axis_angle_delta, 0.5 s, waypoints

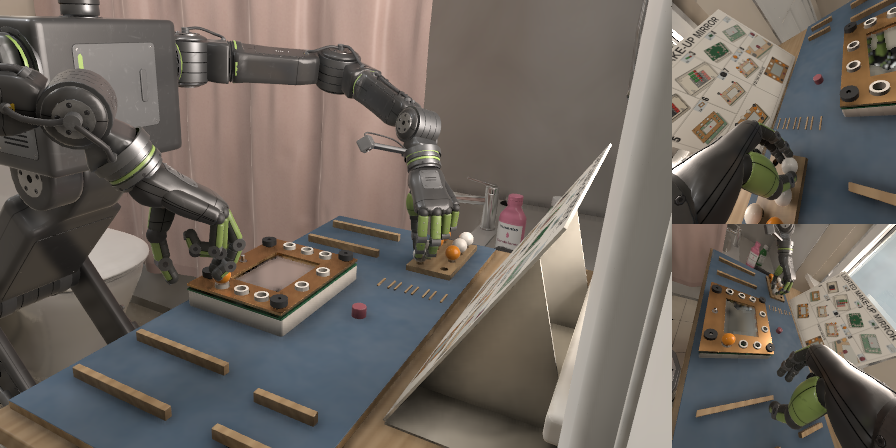R 452 -212 139, -1 0 -100, 58 82 -1, 37, tips 15 21 124, 24 73 125, 6 73 125, -10 40 66, -21 39 59. L 579 209 50, 1 0 -100, -64 77 -1, 18, tips 15 -30 124, 24 -62 125, 6 -63 125, -10 -40 66, -22 -39 59. Base. Camera 894 -661 423, -46 82 -34, 87 50 3

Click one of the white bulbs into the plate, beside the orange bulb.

right position: 0.1 -0.1 -0.1; gripper: 3.8; middle: 0.0 0.0 0.0; ring: 0.0 0.0 -0.1; little: 0.0 0.0 0.0
left position: -0.1 0.0 1.4; rotation: -0.41 0.86 -0.29 0.6; gripper: 0.1; thumb: 0.2 -2.3 -0.8; index: -0.2 1.1 -0.3; middle: -0.1 1.1 -0.4; ring: 0.0 0.0 -0.5; little: 0.1 0.0 -0.5
base: 0.0 0.0 0.0
